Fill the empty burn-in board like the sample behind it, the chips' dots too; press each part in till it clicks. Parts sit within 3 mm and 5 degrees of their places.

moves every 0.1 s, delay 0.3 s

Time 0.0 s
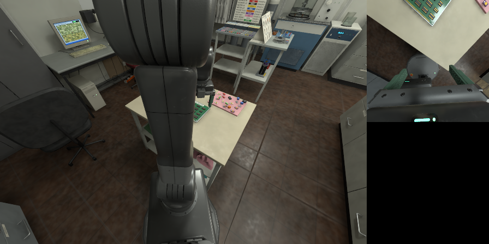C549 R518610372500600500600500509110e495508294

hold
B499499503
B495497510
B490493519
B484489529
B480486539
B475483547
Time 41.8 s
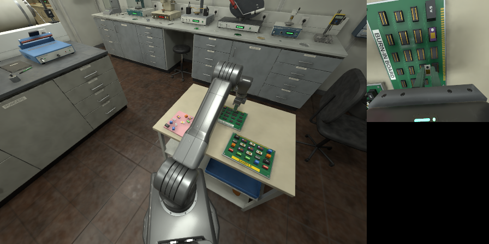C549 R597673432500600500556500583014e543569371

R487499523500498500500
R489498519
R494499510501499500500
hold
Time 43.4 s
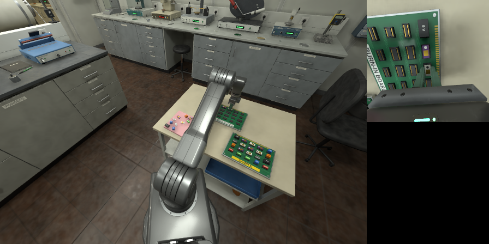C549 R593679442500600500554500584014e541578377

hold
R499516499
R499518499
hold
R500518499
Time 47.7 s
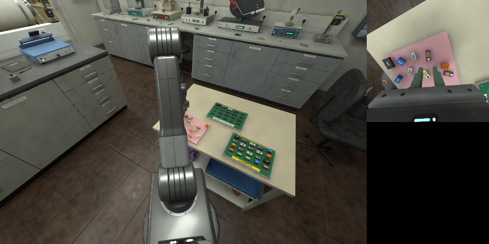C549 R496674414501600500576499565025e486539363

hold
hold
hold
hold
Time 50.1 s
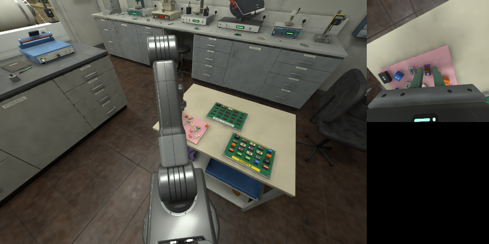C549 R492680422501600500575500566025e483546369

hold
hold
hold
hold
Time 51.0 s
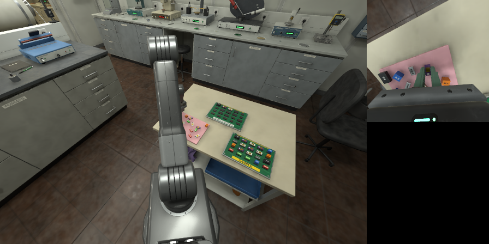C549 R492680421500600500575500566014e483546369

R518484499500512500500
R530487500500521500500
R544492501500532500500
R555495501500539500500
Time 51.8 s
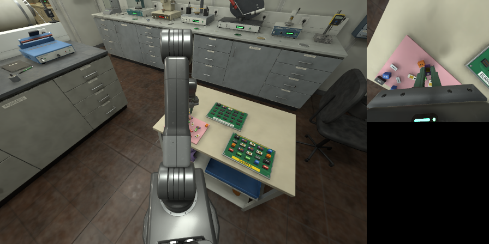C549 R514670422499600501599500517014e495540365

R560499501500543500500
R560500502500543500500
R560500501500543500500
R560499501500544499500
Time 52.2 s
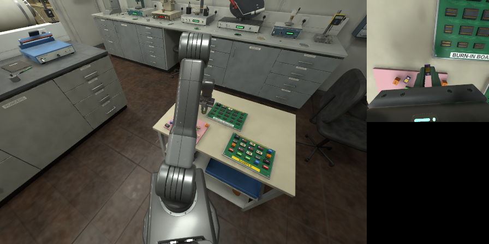C549 R541670423500600500588500453014e510543366

R560498501500544499500
R559499501500543500500
R560499502500543500500
R559499502500543499500
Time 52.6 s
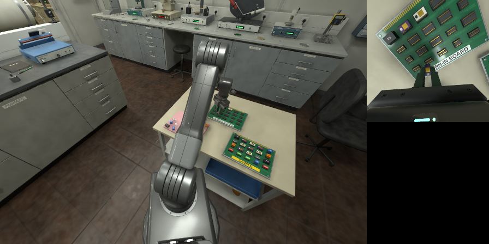C549 R567670424500600500541500409014e525549367

R553500501500539499500
R545501500501534499500
R534503500501525499500
R523503500500517500500
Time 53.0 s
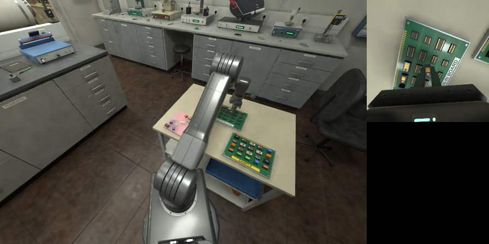C549 R593670425500600499478499402014e539559367

R512503500500510500500
R506503499500505499500
hold
hold
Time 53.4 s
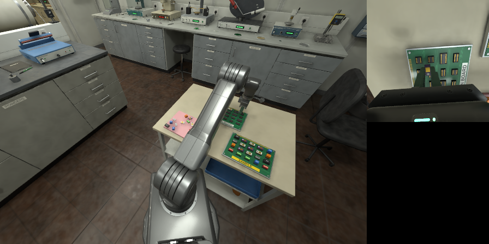C549 R606672425499600500446500416014e548568368

hold
hold
hold
R498499499
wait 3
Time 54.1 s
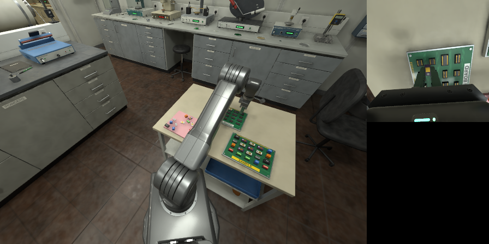C549 R607673425500600500444500417014e549569368

R494498510
R490498520501499500500
R488499524500498500500
R489499520500498500500
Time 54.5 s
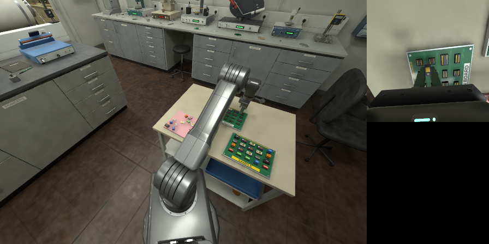C549 R607673425500600500444500417014e549569368

R493499511
R498498503
hold
hold
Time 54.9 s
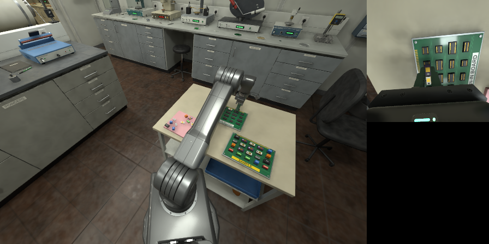C549 R602673435500600500446500416014e546574372

R499505499
R499511499
R499512499
R500508499
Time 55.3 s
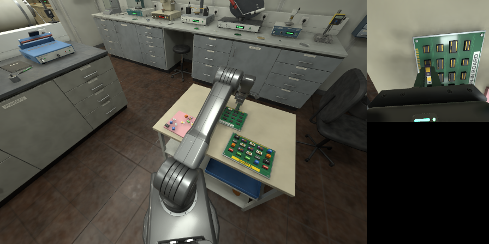C549 R602673435500600500446500416014e546574373

R500505499
R499505499
R499507499
R499510499
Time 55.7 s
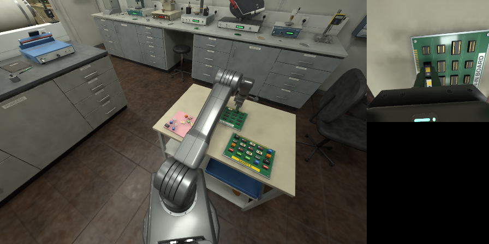C549 R602678435500600500446500416014e546577374

R499514499
R499518499
R499519499500500501500
hold
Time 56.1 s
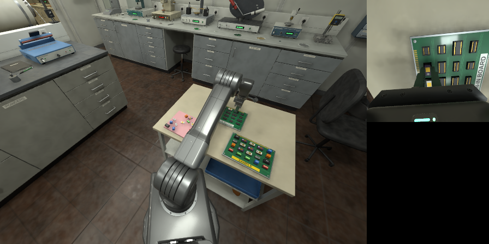C549 R603679436501600500446501416014e547578375

hold
R499509500
R499501500499500500510
R499499500500500500507
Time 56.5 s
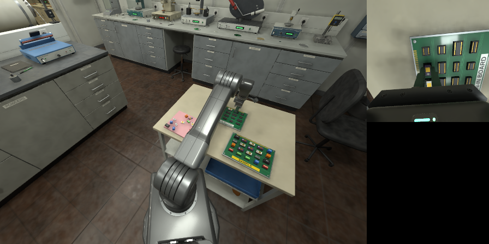C548 R603679436500600501446501416014e548579375

hold
hold
R499498499
hold
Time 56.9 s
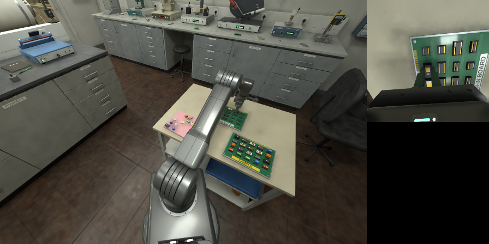C549 R603679435500600500446500416015e547578374

hold
hold
R499495499
R499489499
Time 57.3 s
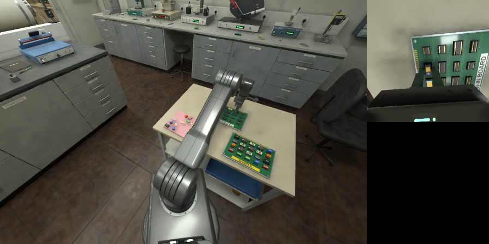C549 R602679435500600500446500416021e546578374

R496485498
R492485497500499500505
R481487494500497500500
R469490491500496500500
R453492486500495500500
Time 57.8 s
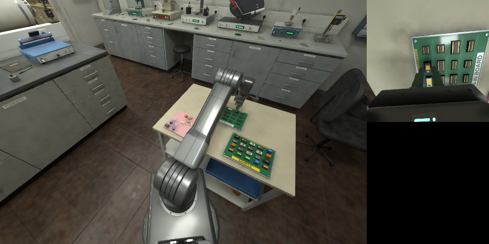C549 R602675435500600500446500416021e546575373

R441495482500493500500
R436497481500492500500
R437499481499493500500
R437499481499493500500
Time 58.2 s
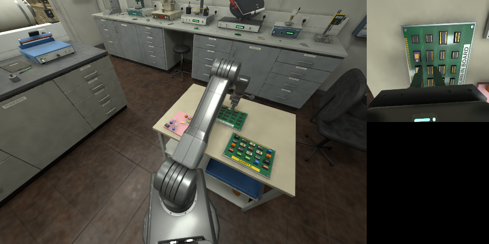C549 R589671431500600501451500413026e538563371

R436499481500492500500
R436499480500492501500
R437499480500493501500
R437499481500493500500
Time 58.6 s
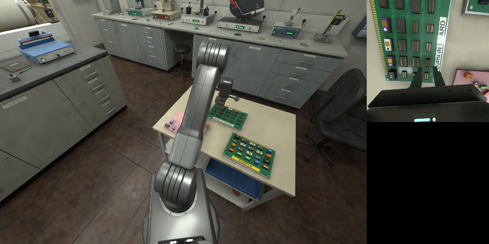C549 R562671424500600500461500408026e523549367

R436499481500492500500
R436499481500492501500
R437499481500493501500
R437499482500493500500
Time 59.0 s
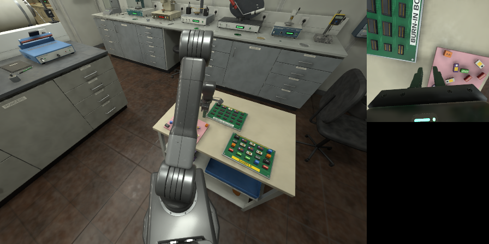C549 R535671416500600500472501404026e508540363

R438500482500492500500
R444501483500493501500
R452503485500494501500
R464505489500496501500
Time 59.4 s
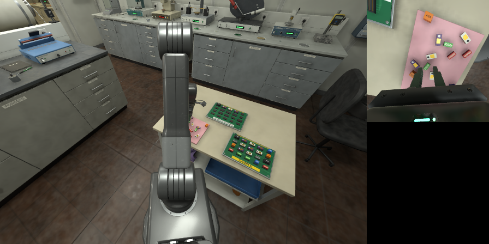C549 R507671408501600501483501401026e492534359

R475507492500497500500
R486507495
R494506497
R498503499
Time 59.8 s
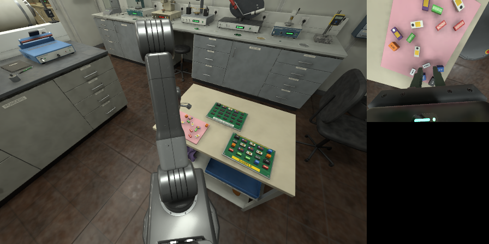C549 R486672402500600501492501400026e480533355

hold
hold
hold
hold
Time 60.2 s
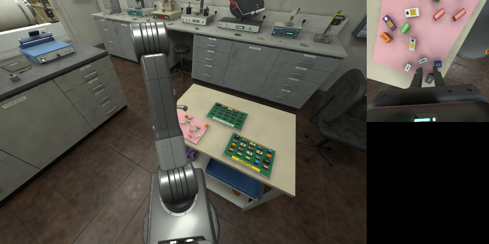C549 R482675400500600501494501400026e477534356

R501500499
R502500500
hold
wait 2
R496499506500498500500
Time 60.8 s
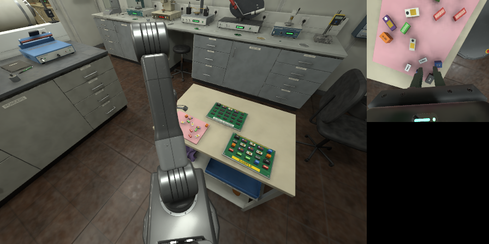C549 R482675401500600501494501400026e477535356

R492499513500497500500
R491500515
R492500513500498501500
R495499508
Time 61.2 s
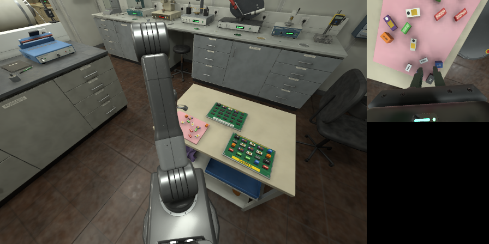C549 R482675402500600500495500400026e476535357

hold
hold
hold
R500505499
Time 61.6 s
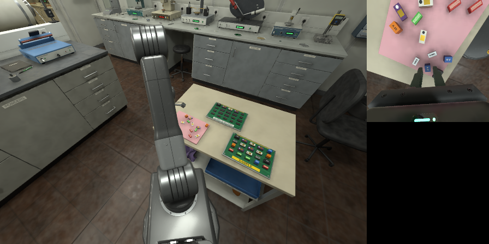C549 R479675407500600500498500400026e475537359

R500511499
R500512499
R501508499
R501504499
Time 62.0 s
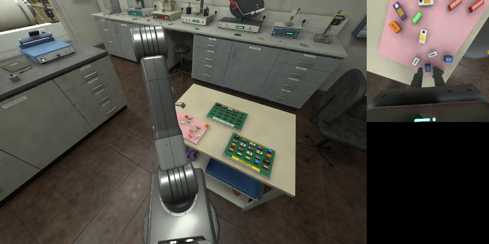C549 R478676407500600500498500400026e475538359

hold
hold
R500499499500500499474
hold
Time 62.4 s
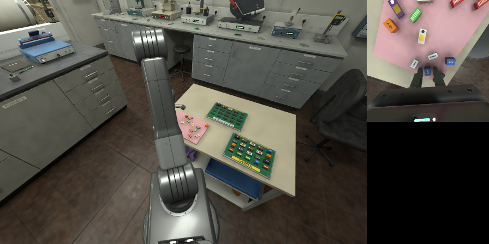C549 R479680407500600500498500400026e474540362

hold
hold
hold
hold
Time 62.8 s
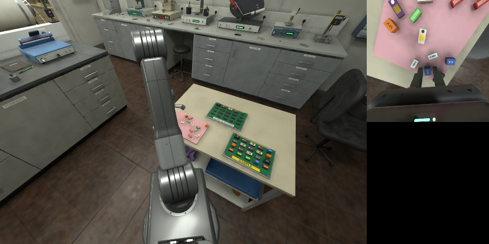C549 R479680407500600500498500400017e474540362

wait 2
R500493500
R501487500
R503483499500499501500
R508482499500496501500
R519484501500490500500
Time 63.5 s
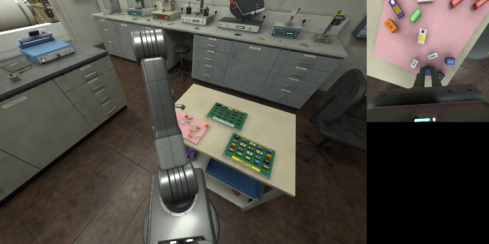C549 R479679407500600500498500400015e474540361

R532488502500483499500
R548492504500475500500
R560494504500469500500
R566497504500466500500
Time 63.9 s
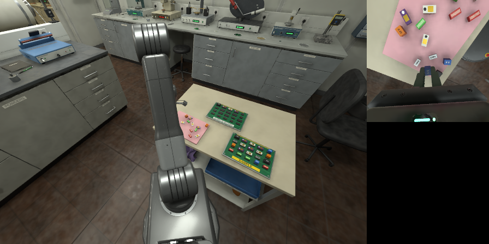C549 R483672408500600500505500400015e478535357

R566499505500465499500
R566500505500465499500
R566500505500464499500
R565499504500464499500
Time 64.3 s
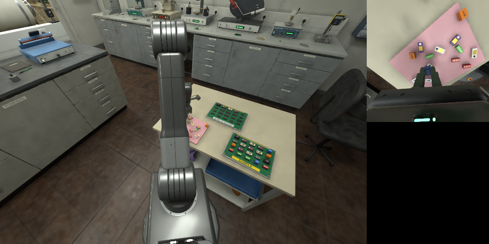C549 R506669409499600500546501411015e492534358

R565499504500465499500
R565499504500465500500
R565500504500465500500
R565500505501465499500
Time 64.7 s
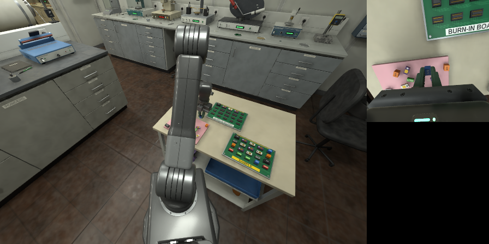C549 R535669412500600500585500447015e509538361

R565499505501465499500
R564499505500465499500
R564499505500465499500
R564499504501465499500
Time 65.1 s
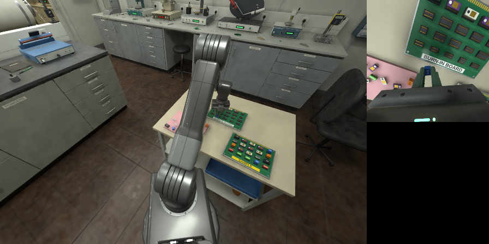C549 R563669414499600500600501496015e525544362

R564499504501465500500
R558500504500468500500
R549501504500473499500
R536502502501480499500
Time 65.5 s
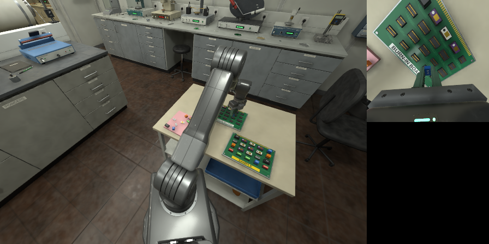C549 R592669416500600500588500547015e540554363

R525503501501486499500
R514504500500492499500
R506503500500496500500
R501501500500498500500
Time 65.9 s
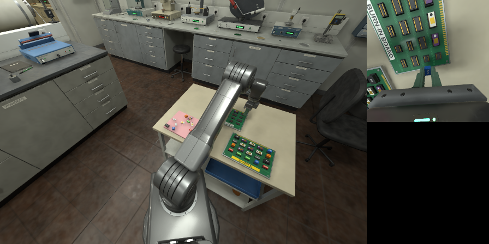C549 R613670418499600500563501578015e552567364

hold
hold
R499499499
hold
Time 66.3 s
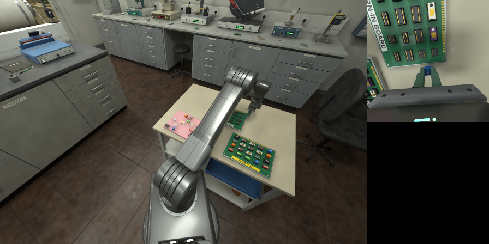C549 R618672418500600500556500583015e555571364

R498499499
hold
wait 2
R494499510
R490499520500499500500
